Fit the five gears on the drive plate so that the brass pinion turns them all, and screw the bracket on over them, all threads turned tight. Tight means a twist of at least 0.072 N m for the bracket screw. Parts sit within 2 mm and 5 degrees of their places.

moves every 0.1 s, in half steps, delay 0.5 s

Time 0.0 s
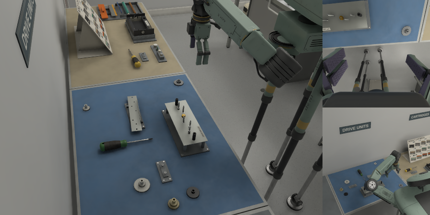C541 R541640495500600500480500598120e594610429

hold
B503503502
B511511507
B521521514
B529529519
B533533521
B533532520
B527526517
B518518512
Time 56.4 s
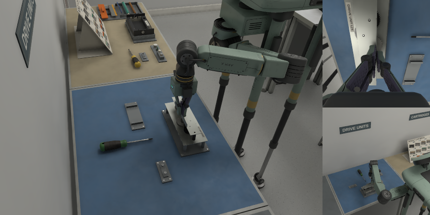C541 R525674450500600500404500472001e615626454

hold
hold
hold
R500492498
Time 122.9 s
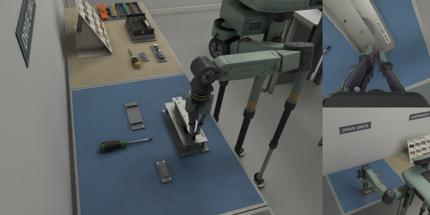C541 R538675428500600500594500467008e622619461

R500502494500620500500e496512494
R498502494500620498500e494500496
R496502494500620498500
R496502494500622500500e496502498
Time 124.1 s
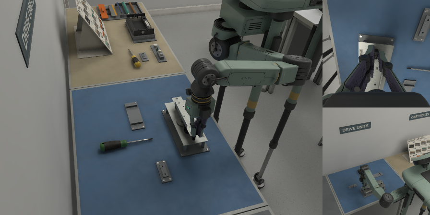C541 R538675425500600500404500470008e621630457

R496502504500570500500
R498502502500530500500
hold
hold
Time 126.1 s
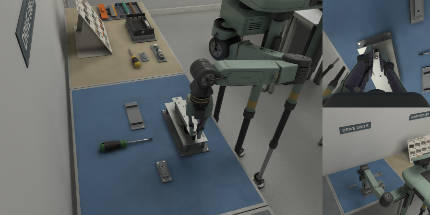C541 R537675425500600500400500492013e621628457

R502500506500378500500e504492506
R500500506500380500500e502498502
R498500506500382500500e502500500
R498500508500378500500e500494502
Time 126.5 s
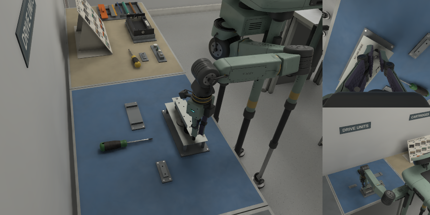C541 R539675426500600500440500420013e622621459

R496500508500380500500e498502498
R496500506500382500500e498494502
R494500504500390500500e498508496
R496500502500428500500
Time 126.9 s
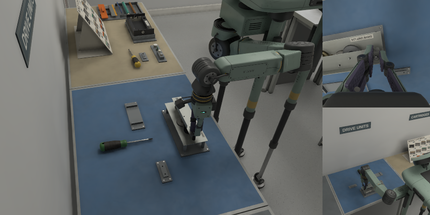C541 R539675427500600500521500402013e622618461

R498500500500472500500e500512494
hold
hold
R500502500500502500487
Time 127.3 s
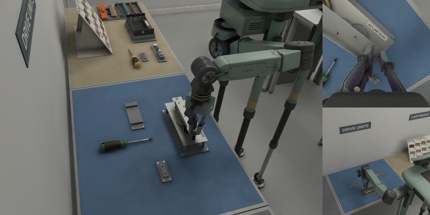C541 R538675428500600500588500452013e622618461

hold
hold
hold
hold
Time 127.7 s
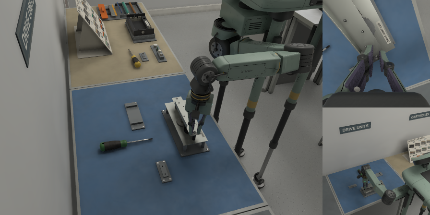C541 R538675428500600500596500473013e622620460

hold
R500500500500506500500
R502500498500546500500
R504500496500592500500
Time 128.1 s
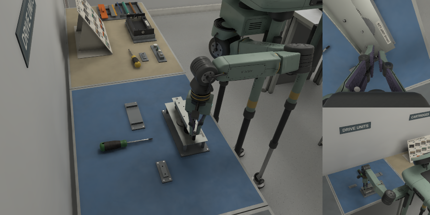C541 R538676428500600500596500472009e622620460

R504500494500616500500
R504500494500618500500
R502500494500620500500
R500500492500622500500
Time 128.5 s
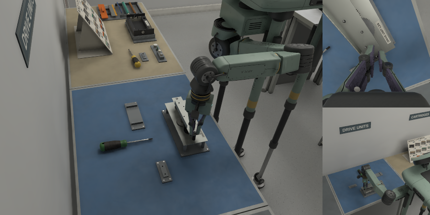C541 R538676428500600500595500468008e622620460

R498500492500620500500e498504498
R498500494500618500500e498496500
R496500494500620500500
R494500494500620500500e496492500
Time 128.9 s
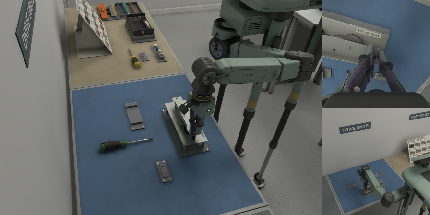C541 R539676427500600500542500409008e623626458

R494500496500620500500
R492500498500620500500
R492500500500620500500e494496498
R492500500500620500500e496490500
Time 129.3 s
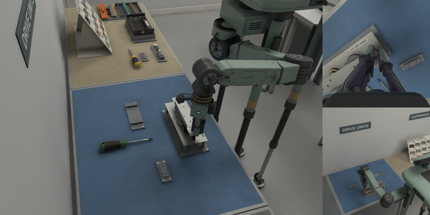C541 R539676426500600500459500409008e622629457

R492500502500622500500e494504496
R492500504502622500500e494504496
R494500506500620500500e496494500
R496500506500612500500
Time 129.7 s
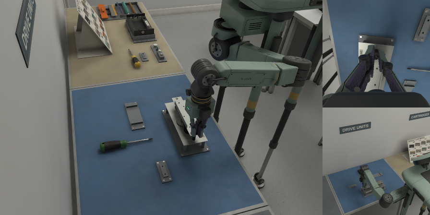C541 R538676425500600500404500471008e621630456

R498500504500574500500
R500500502502530500500
hold
hold
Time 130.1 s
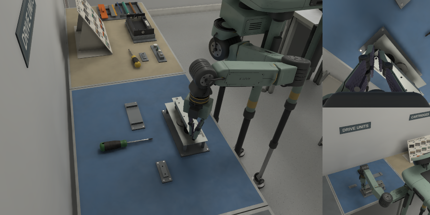C541 R536676425500600500421500562008e620629456

R500500500500500500510
R500500500500500500505
hold
hold
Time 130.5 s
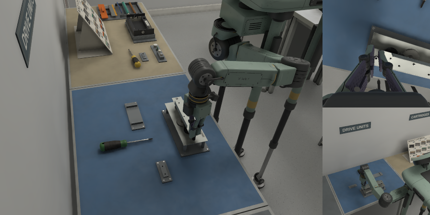C541 R536676426500600500446500584008e619631455

R500502500500492500500
R502502498500452500500
R504502496500408500500
R506502496500386500500
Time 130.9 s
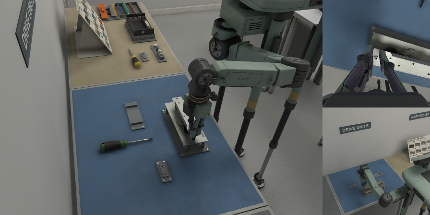C541 R536675426500600500446500584013e619631455

R506502498500382500500e507464514
R508502498500378500500
R506502500500380500500
R508502500500378500500
